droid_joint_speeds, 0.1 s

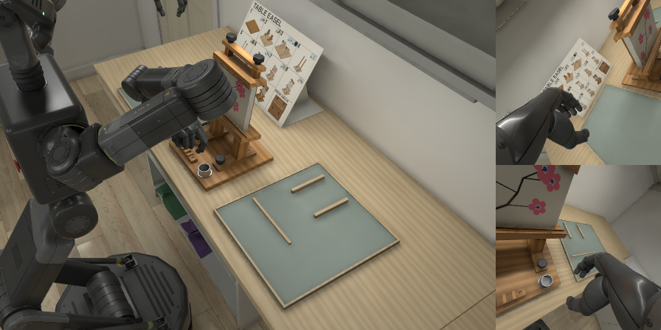R joints 122 22 -110 136 90 -99 157, 316 -122 1039, 1 0 -100, 65 -76 0, 46, tips 15 16 124, 24 77 125, 7 78 125, -10 40 66, -22 39 60. L joints 117 66 -91 90 103 -75 -4, 497 345 1190, 0 0 -100, -87 50 0, 37, tips 15 -21 124, 21 -73 125, 4 -73 125, -12 -73 122, -27 -75 109. Torso joints 323. Base. Camera -40 -1010 1887, 37 61 -70, 85 -53 0

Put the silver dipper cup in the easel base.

[0.96, 0.03, 0.05, 0.05, 1.07, 0.14, -0.07, 0.52, 0.000, 0.000, 0.000, 0.000, 0.000, 0.000, 0.000, 0.000, 0.000, 0.000, 0.000, 0.000, 0.000, 0.000, 0.000, 0.02, -0.01, 0.01, -0.01, 0.01, -0.02, 0.00, 0.61, 0.000, 0.000, 0.000, 0.000, 0.000, 0.000, 0.000, 0.000, 0.000, 0.000, 0.000, 0.000, 0.000, 0.000, 0.000, -0.008, 0.000, 0.000, 0.00]
